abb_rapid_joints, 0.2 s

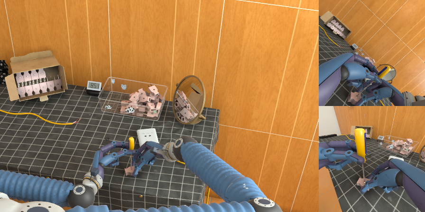R joints 80 66 -95 100 128 -33 -12, 676 -294 627, -31 56 -77, 88 47 -1, 15, tips 17 19 145, 15 61 142, 7 37 67, -9 32 59. L joints 57 10 -88 102 133 77 -3, 664 -275 723, 64 -76 5, -76 -65 -6, 9, tips 16 -28 144, 22 -54 143, 7 -52 142, -9 -29 61. Torso joints 216. Camera -521 -616 1936, 76 15 -64, 22 -97 3
T_ROB_R: MoveAbsJ [80.4,65.7,-94.7,100.1,128.0,-32.6,-12.1], vmax, fine, tool0;
T_ROB_R: g_MoveTo 15.2;
T_ROB_R: Set_thumb [17.2,19.2,144.5];
T_ROB_R: Set_index [15.5,61.5,142.3];
T_ROB_R: Set_middle [6.8,37.3,67.2];
T_ROB_R: Set_ring [-8.9,32.5,59.0];
T_ROB_L: MoveAbsJ [57.2,10.3,-88.2,102.5,133.3,77.5,-2.7], vmax, fine, tool0;
T_ROB_L: g_MoveTo 9.5;
T_ROB_L: Set_thumb [16.0,-28.3,144.3];
T_ROB_L: Set_index [22.4,-53.8,143.1];
T_ROB_L: Set_middle [6.8,-51.9,141.7];
T_ROB_L: Set_ring [-8.8,-29.2,61.2];
Set_torso [216.2];

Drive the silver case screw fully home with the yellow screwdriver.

T_ROB_R: MoveAbsJ [80.3,65.7,-94.7,100.1,128.0,-32.5,-12.1], vmax, fine, tool0;
T_ROB_R: g_MoveTo 0.0;
T_ROB_R: Set_thumb [15.2,28.7,144.8];
T_ROB_R: Set_index [16.1,51.8,139.0];
T_ROB_R: Set_middle [7.1,36.9,66.1];
T_ROB_R: Set_ring [-8.9,32.8,58.9];
T_ROB_L: MoveAbsJ [57.1,10.2,-88.2,102.5,133.2,77.6,-2.7], vmax, fine, tool0;
T_ROB_L: g_MoveTo 0.2;
T_ROB_L: Set_thumb [18.5,-54.3,141.5];
T_ROB_L: Set_index [20.3,-37.7,135.7];
T_ROB_L: Set_middle [5.2,-42.0,137.4];
T_ROB_L: Set_ring [-8.8,-29.2,61.3];
